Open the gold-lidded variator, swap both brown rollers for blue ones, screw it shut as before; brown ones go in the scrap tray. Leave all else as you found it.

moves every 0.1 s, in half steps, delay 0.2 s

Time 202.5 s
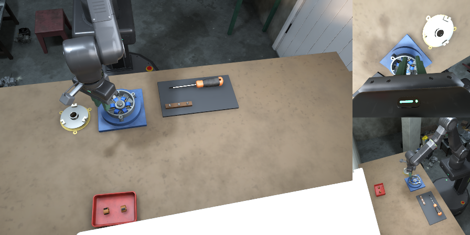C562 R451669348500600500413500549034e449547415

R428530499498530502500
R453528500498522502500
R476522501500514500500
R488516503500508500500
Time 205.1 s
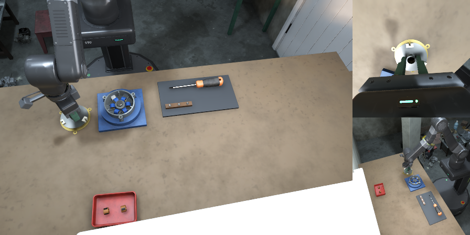C562 R427684346500600500436500577028e438553404

hold
R500492502
R500482502
R507462503
R517448504
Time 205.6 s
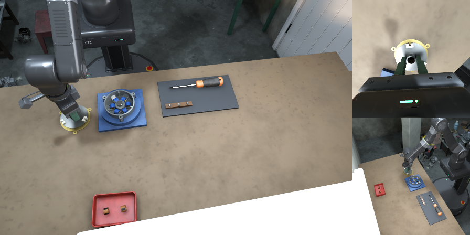C562 R427683346500600500436500577028e438553404

R543436511500498500500
R571434517
R599446524
R614464527
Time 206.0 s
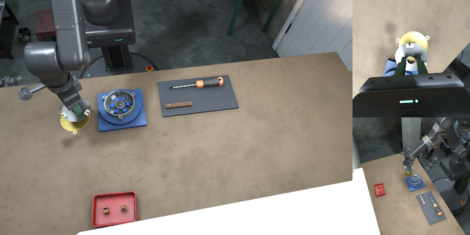C562 R434671348500600500435500576028e440548412

R610486525
R597502524
R571516517
R546524513
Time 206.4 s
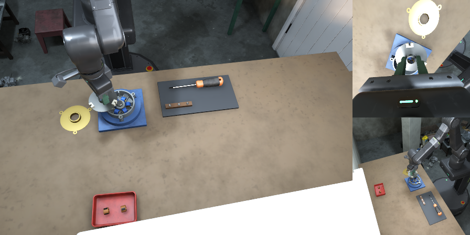C562 R456666353499600500435500576028e449544420

R522522508
R509516502
hold
R498502502500498500500
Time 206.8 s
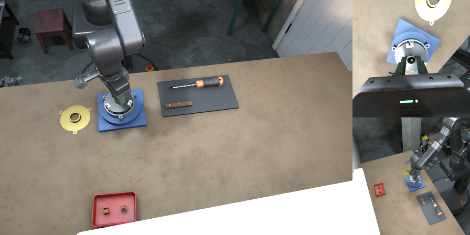C562 R465670355500600500435500576028e455545420

hold
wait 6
R498498500500502500500
R498500500500504500500
R498504502
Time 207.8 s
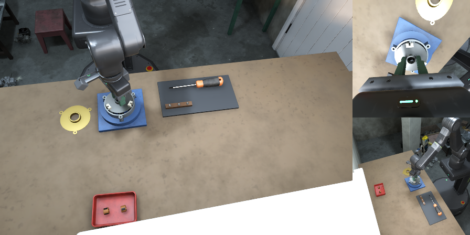C562 R465671355500600500435500576028e455546419

R498508502
R498508502
hold
hold
